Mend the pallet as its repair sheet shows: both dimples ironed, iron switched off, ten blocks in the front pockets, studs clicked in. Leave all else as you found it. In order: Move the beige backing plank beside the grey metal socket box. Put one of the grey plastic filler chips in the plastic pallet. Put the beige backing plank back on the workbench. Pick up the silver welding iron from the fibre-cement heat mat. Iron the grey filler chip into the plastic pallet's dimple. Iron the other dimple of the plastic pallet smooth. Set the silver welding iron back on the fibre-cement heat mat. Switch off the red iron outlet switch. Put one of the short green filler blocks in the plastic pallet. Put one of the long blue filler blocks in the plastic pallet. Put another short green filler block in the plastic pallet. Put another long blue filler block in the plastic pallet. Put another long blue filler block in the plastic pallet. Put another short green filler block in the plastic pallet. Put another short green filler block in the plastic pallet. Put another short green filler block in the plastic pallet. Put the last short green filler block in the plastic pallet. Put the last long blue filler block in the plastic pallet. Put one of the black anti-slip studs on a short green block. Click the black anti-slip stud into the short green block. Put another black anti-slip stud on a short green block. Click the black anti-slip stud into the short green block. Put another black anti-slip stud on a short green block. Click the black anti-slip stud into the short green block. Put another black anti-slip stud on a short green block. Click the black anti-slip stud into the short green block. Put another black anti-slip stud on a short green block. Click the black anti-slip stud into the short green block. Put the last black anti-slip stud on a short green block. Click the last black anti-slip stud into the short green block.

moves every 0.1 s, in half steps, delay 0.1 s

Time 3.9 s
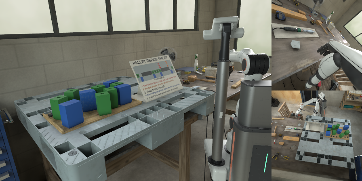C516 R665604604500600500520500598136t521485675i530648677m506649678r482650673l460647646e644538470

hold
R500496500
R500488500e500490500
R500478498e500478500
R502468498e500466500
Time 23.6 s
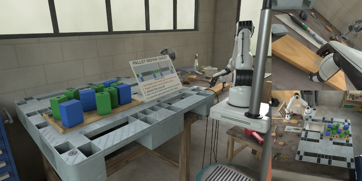C516 R689628669500600500432500573083t521512677i530616678m506616678r483616673l461626655e687494578

R500512498
R498508498
R498502498
hold
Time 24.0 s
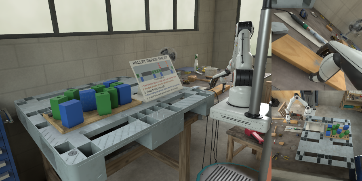C516 R689630669500600500432500573083t521512677i530615678m506616678r483616673l461626655e687495579

hold
R500494498
hold
hold
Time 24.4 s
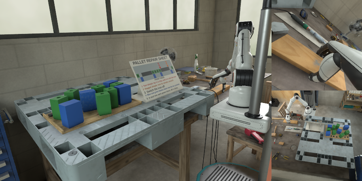C516 R689630669500600500432500573083t521512677i530615678m506616678r483616673l461626655e687495579

hold
R498498498t500521498i500489499m500494499r500497500
Rt500504500i500498500m500499500r500499500
Rt500499500i500501500m500501500r500501500l500501500
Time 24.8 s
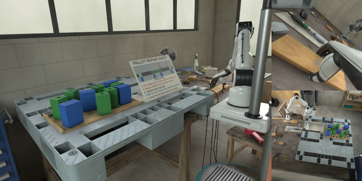C516 R689630669500600500432500573084t521511677i530616678m506616678r482616673l461626655e687495579

R500498498t500499500i500502500m500502500r500502500l500502499
Rt500499500i500502500m500502500r500503500l500502499
Rt500498500i500502500m500503500r500503500l500504499
Rt500494500i500509500m500508500r500509500l499509497
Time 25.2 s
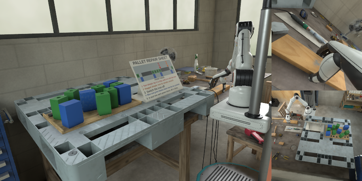C516 R689630669500600500432500573089t521509677i530618678m506619678r482619673l462624656e687495579

Rt500493500i500511500m500510500r500510500l499510496
Rt500496500r500508500
Rt501500500l500502499
R498492498t500497500i500504500m500505500r500505500l499506498
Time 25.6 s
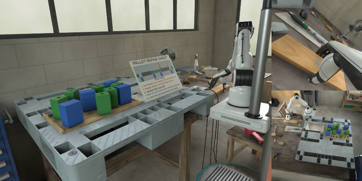C516 R689630669500600500432500573105t521502677i530629678m505629678r482629673l461631653e687495579

R498476498t500497500i500504500l499505498
R498456498l499503499
R498436498
R500428498l500499500
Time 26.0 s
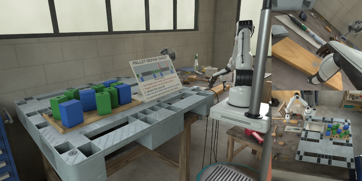C516 R688622669500600500432500573112t521500677i530633678m505633678r482634673l460636652e685492575

R500442498
R500464498
hold
hold
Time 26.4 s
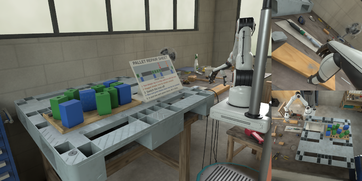C516 R689613669500600501432499573112t521499677i530633678m505633678r482634673l460635652e684489570

R498500498
hold
hold
hold
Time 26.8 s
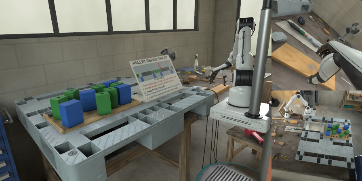C516 R688613669500600500432500573112t521500677i530633678m505633678r482634673l460635652e684489570

hold
R500500500
hold
hold
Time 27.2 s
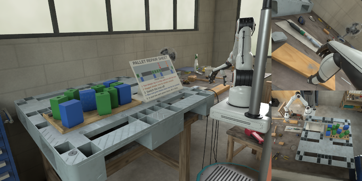C516 R688613669500600500432500573112t521500677i530633678m505633678r482634673l460635652e684489571

hold
Rt503502501i500503499
R498498498t537523501i501519495m500511501r500503500l500501500
Rt572560486i504540485m500536497r499517497l498507497
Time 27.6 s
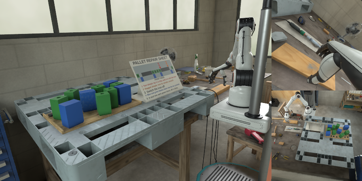C516 R688613669500600500432500573111t532505678i530639677m505636678r482634673l460636651e684489571

Rt575594460i506553473m501556487r496546486l493514493
Rt533609438i506542473m501561474r494557476l487529480
Rt485590441i503525480m501540477r495542476l487527478
Rt472552466i502511489m500520485l491522478
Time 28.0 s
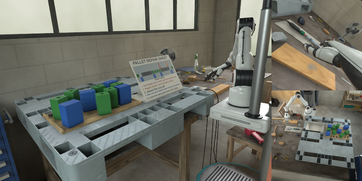C516 R688613669500600500432500573052t600628618i537696646m506706656r477693651l448664633e684489570

Rt488516488i501505495r499505495
Rt496497506i502494506m500477516r500493506l498504495
Rt492486518i503480518m500406527r503446526l500483513
Rt480478524i503472522m501356480r508376504l512421525
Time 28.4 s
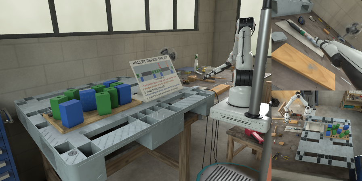C516 R688613669500600500432500573032t584642611i539696646m506695664r476692651l444673622e684489570

Rt467473519i502469520m501383426r509370439l524384484
Rt472481510i501480511m501447419r506421417l521407442
Rt483490504i500487506l516465438
R500498498500500500500t494496502i499493503m500500488l504497472
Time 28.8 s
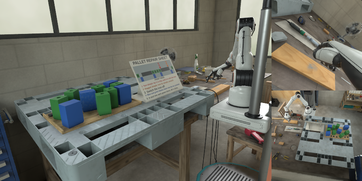C516 R688613669500600500432500573000t549614634i542662670m507557598r486551596l468552596e684489570

Rt500497500m500500496r500500496
R490498502500502500500t501498500r500500497l501500497
R468496509498506498500t501498500r500500497
R440492516494510496500r500500497
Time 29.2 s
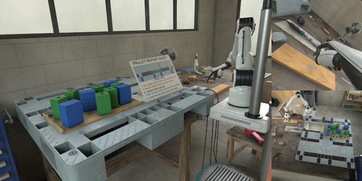C516 R686613670500600499433501575000t547611634i541656672m507557591r486552586l469552580e682489570

R413486525492514496500r500501498l500500497
R399484531492518494500r500501498
R395484531492518494500l500501498
R393482531492518494500r500501499
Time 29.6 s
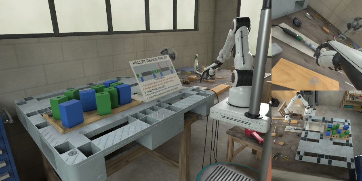C516 R666611676504600491443509582000t547610635i540656672m507557591r486553584l469553577e674489571

R397482531492518496500
R397482531492518496500
R395484531492518496500
R395486531494518496500
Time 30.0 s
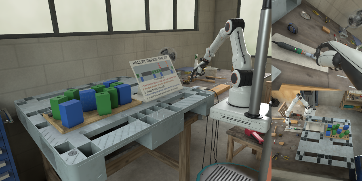C516 R647608682506599484454517587000t547610635i540656672m507557591r486553583l469553577e668490574

R395486531494518496500
R397488531494516496500
R397492533496514496500
R397498533498512498500
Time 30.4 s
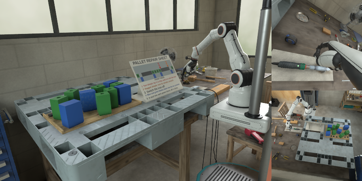C516 R624605689507597477466524591000t547610635i540656672m507557591r486553583l469553577e659494581

R399502533500510500500
R401506535504506502500
R403510535506504502500
R403514537508502502500
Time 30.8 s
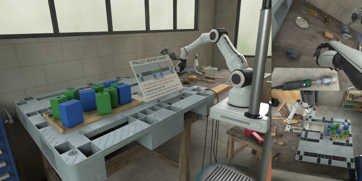C516 R602607697506597476472524593000t547610635i540656672m507557591r486553583l469553577e649503590

R403520537510498504500
R405524537512496506500
R407528539514494506500
R411530539516494508500
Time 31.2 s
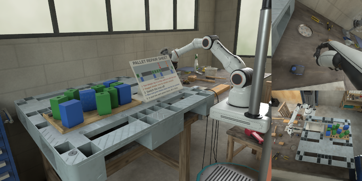C516 R578612707505598483470517594000t547610635i540656672m507557591r486553583l469553577e636517599

R409532539518492507500
R411532539518490507500
R411534541518490507500
R421532536516492508500
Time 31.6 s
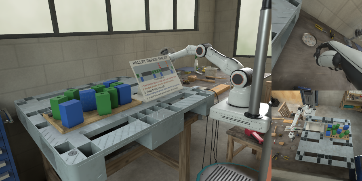C516 R561619715503600493464507593000t547610635i540656672m507557591r486553583l469553577e629528603

R441524528514494506500
R463512519512496506500
R480504511
R490502506
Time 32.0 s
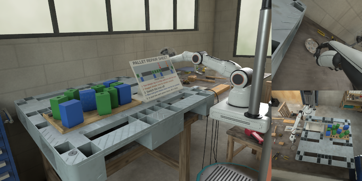C516 R549624721500600501461499592000t547610635i540656672m507557591r486553583l469553577e623543606

hold
hold
hold
hold
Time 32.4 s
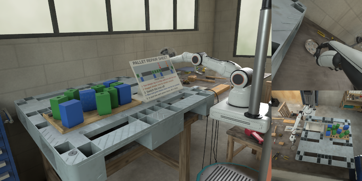C516 R548624721499600502461498592000t547610635i540656672m507557591r486553583l469553577e622545606

hold
hold
hold
hold
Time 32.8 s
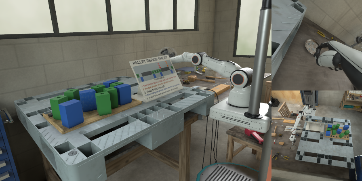C516 R548624722499600502461498592000t547610635i540656672m507557591r486553583l469553577e622544606

R504496498
hold
hold
hold
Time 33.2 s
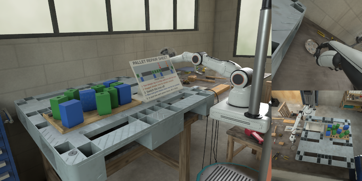C516 R548624721499600502461498592000t547610635i540656672m507557591r486553583l469553577e623544606

R500510500
R500522500
R502532500502500500500
R502530498
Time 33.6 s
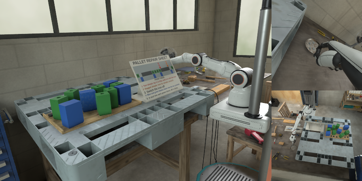C516 R548627722499600502461498592000t547610635i540656672m507557591r486553583l469553577e622546607

R500526498
R500520498
R502514498
R504508498
